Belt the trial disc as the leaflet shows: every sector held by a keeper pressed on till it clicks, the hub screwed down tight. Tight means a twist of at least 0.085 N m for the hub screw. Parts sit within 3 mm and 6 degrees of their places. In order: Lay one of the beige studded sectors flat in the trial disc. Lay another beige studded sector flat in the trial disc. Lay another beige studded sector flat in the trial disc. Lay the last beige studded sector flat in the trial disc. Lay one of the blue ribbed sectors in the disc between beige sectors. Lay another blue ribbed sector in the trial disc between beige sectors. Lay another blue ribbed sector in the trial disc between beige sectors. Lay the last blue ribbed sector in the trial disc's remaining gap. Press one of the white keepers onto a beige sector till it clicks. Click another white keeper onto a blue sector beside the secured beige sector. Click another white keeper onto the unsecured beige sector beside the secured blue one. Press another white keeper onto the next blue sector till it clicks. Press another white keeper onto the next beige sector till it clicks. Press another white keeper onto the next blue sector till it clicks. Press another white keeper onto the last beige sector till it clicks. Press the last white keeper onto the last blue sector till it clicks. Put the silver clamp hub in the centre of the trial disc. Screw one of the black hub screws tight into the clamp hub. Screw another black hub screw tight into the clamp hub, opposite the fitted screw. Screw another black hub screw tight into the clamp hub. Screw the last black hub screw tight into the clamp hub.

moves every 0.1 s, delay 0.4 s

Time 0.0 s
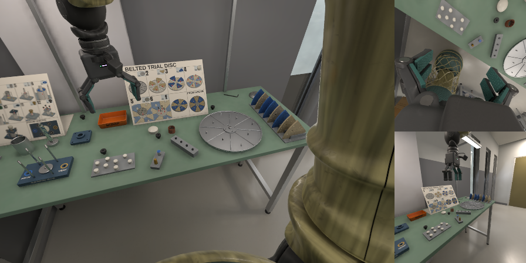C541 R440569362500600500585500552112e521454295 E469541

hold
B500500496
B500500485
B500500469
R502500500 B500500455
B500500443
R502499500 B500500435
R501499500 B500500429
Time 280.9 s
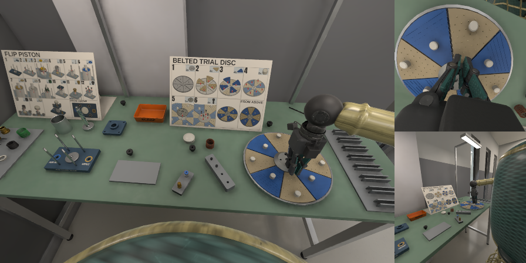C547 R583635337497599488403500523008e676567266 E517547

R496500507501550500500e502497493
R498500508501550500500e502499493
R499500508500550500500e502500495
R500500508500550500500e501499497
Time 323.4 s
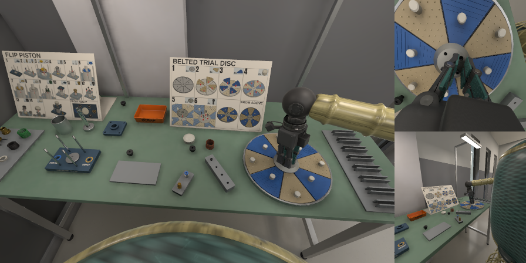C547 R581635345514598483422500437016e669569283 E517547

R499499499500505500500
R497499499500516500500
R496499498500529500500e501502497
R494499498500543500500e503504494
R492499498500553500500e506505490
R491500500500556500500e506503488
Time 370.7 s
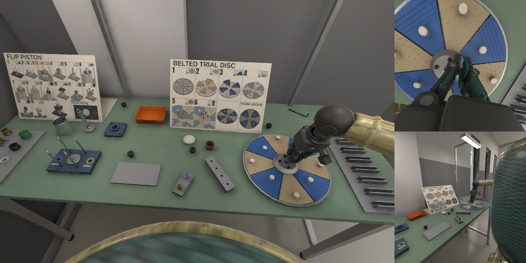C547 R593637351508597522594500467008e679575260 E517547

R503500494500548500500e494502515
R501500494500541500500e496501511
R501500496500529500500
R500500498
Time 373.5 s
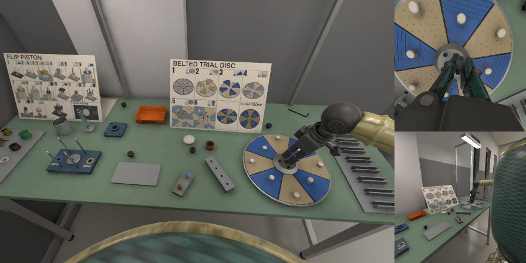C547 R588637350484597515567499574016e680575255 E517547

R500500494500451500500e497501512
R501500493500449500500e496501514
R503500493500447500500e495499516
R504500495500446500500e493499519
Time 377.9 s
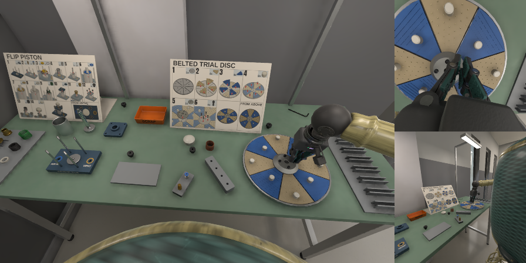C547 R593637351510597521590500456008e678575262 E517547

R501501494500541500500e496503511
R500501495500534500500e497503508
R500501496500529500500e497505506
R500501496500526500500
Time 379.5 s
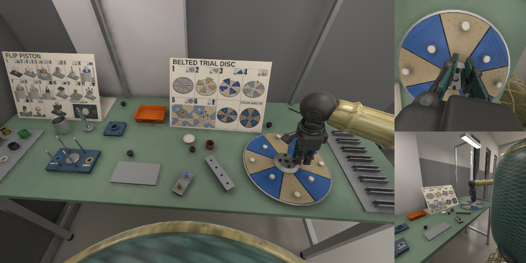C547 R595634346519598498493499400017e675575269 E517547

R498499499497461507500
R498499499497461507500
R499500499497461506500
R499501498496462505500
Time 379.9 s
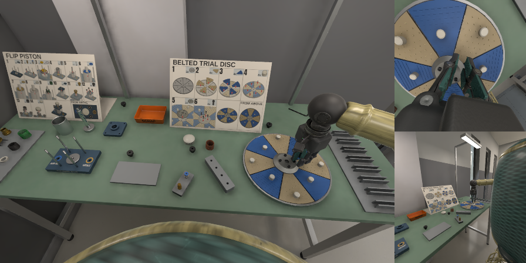C547 R595635346510599501546496411016e678574263 E517547

R499500498496461504500
R499499499496461503500
R499499499497461503500
R499500498497461502500
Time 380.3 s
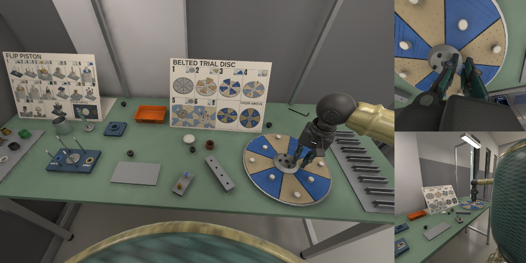C547 R594635345501600500587499452016e679572260 E517547

R499501498497461502500
R499500499497463502500
R500500499497469502500
R500500499497477501500
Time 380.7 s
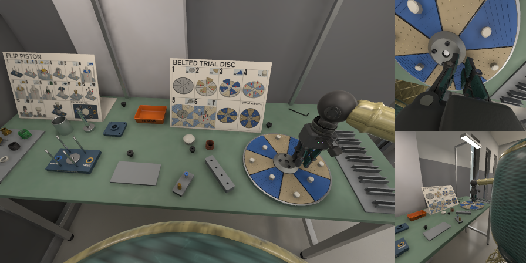C547 R594635344499600493599502515016e678570262 E517547

R499504499499486500500
R499507500
R499506500500499500500
hold
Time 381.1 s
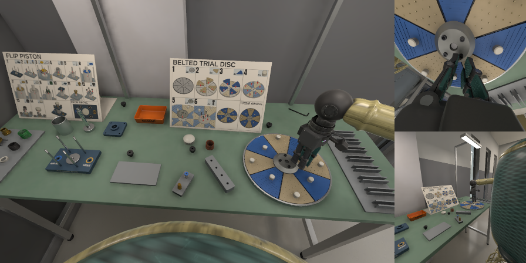C547 R594635344500599488582506557016e677569264 E517547

hold
R500500500500500500483
hold
hold
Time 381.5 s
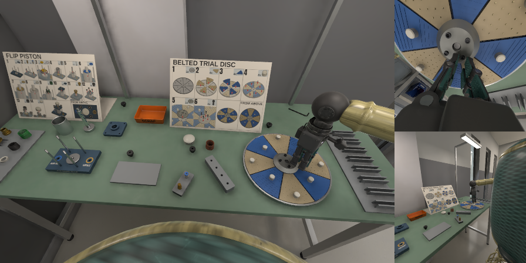C547 R594637344501599488579506561016e677569265 E517547

R499502500
R499505500
R500510500
R500514500499500500500
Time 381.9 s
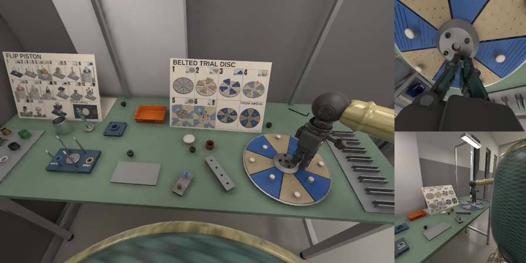C547 R594637344501599488579506561008e677569265 E517547

R500517500498501500500
R499518499498505500500
R498518499498510499500
R498518498497513499500e498508505
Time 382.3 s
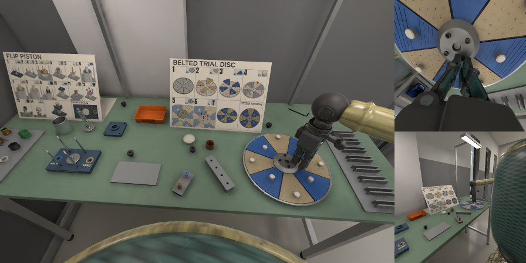C546 R594638344501599489579506561008e677569265 E517547

R498518499497515499500e498509505
R498518499497515499500e500508502
R498518499496513500500
R498517499496508500500
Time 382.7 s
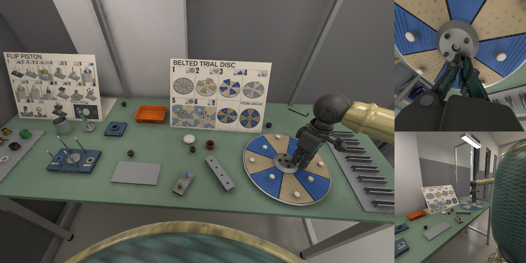C546 R594638344499600491586506551008e678570264 E517547

hold
hold
hold
R499510500496500500515
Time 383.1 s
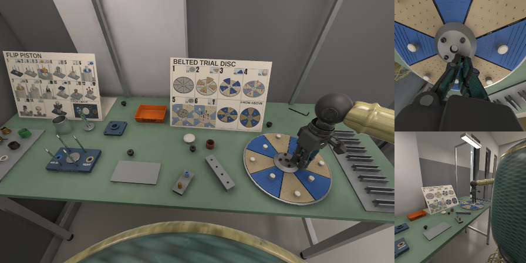C546 R593636344497600491593506537008e678569263 E517547

R499502500496500500512
R499490500
R499476498499500499500e499492501
R497468492501496499500
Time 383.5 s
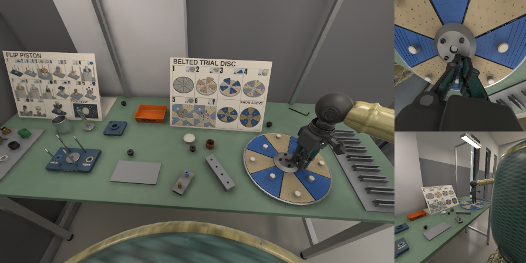C546 R593636344497600491593506536008e678569263 E517547

R496467485503492499500
R495464478504488500500
R494462473505485500500e505488478
R493464474505486500500e505492479
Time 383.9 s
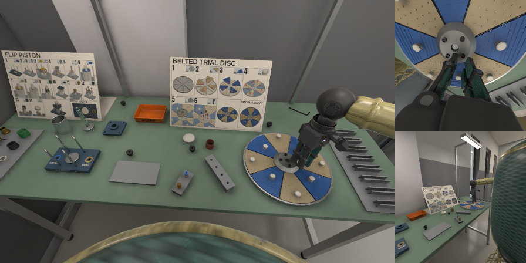C547 R593630342497599489593507536020e678566262 E517547

R494470477504488500500
R495479484503491500500
R497487490502494500500
R498494496
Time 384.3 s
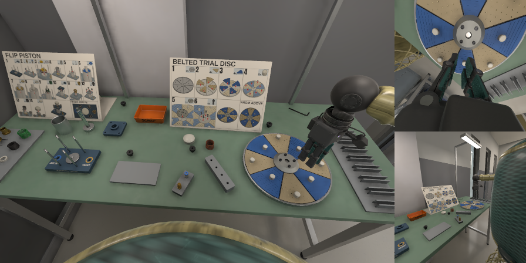C547 R591615333499600496585503553020e680560253 E517547

R499498499
hold
hold
R500500500500500499540
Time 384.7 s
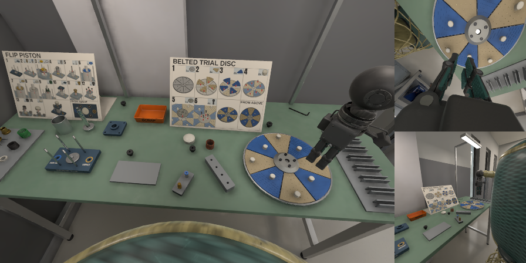C547 R589606326500600501578500563020e681558249 E517547

R500500500500500499540
R499500500500500500540
R499500500500500500540
R500500500500500500540
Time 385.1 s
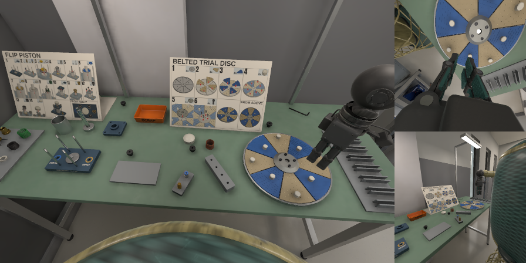C547 R589606326500600500578500563021e681558249 E517547

R500500500500500500538
hold
R499500500
hold
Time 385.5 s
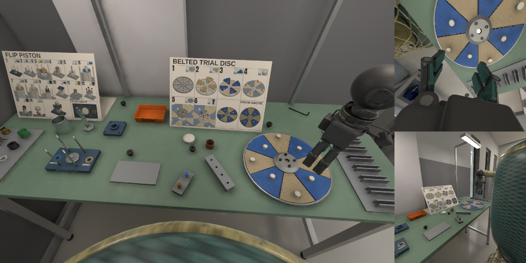C547 R589606326500600500578500563097e681558249 E517547

hold
hold
hold
hold
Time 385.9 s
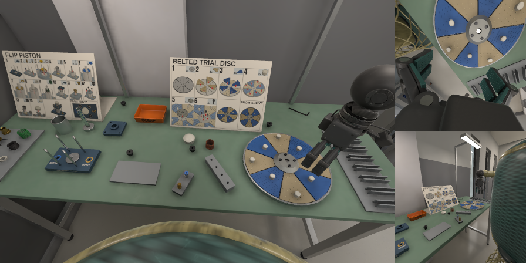C547 R589606326500600500578500563112e681558249 E517547

hold
hold
hold
hold
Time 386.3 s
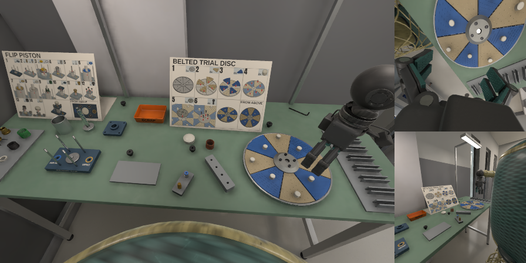C547 R589606326500600500578500563112e681558249 E517547

hold
hold
hold
hold
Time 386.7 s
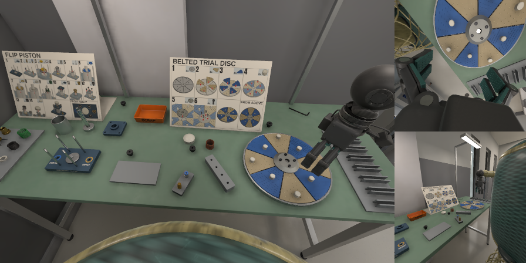C547 R589606326500600500578500563112e681558249 E517547

done
